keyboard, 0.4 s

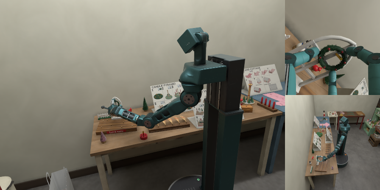R -298 597 1376, -1 0 100, 82 -57 1, 66, tips 0 -41 152, 36 21 152, -36 21 152. Base. Camera 783, -4 36 93, 100 10 0

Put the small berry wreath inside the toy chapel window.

> f5 s1 x15 thumb 0 -2 1 middle 0 1 -1
